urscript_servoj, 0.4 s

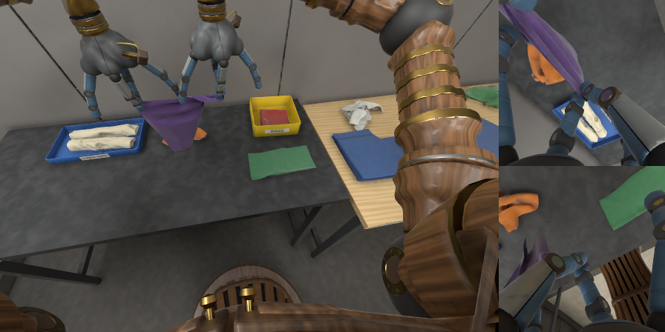R joints 27 104 -76 99 106 -101 -115, 629 -21 315, 0 1 -100, -98 -18 0, 0, tips 0 -3 178, 115 0 177, -13 4 181, -115 0 177. L joints 53 107 -77 108 -69 94 -112, 629 219 305, 1 -4 -100, -98 -18 0, 0, tips 0 9 182, 116 0 177, -3 -8 183, -116 0 177. Torso joints 264. Base. Head -10 54. Camera 110 -12 649, 57 -10 -81, -17 -99 0
servoj([0.4736, 1.8082, -1.3205, 1.7312, 1.8513, -1.7643, -2.0043]) # right
rq_move(255) # right
set_thumb([0.000, -0.003, 0.178]) # right
set_index([0.115, 0.000, 0.177]) # right
set_middle([-0.013, 0.004, 0.181]) # right
set_ring([-0.115, 0.000, 0.177]) # right
servoj([0.9249, 1.8676, -1.3511, 1.8790, -1.2073, 1.6368, -1.9550]) # left
rq_move(255) # left
set_thumb([0.000, 0.009, 0.182]) # left
set_index([0.116, 0.000, 0.177]) # left
set_middle([-0.003, -0.008, 0.183]) # left
set_ring([-0.116, 0.000, 0.177]) # left
set_torso([0.264])
set_base([0.000, 0.000, 0.0000])
set_head([-0.1725, 0.9423])

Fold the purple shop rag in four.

servoj([0.4561, 1.8420, -1.2943, 1.7049, 1.8768, -1.7909, -2.0169]) # right
set_thumb([0.000, 0.009, 0.171]) # right
set_middle([0.000, -0.019, 0.168]) # right
set_ring([-0.116, 0.000, 0.177]) # right
servoj([1.0022, 1.7709, -1.3046, 1.9233, -1.2058, 1.5404, -1.9680]) # left
set_thumb([0.000, -0.009, 0.172]) # left
set_index([0.116, 0.000, 0.176]) # left
set_middle([0.000, 0.017, 0.170]) # left
set_base([0.000, 0.000, 0.0002])
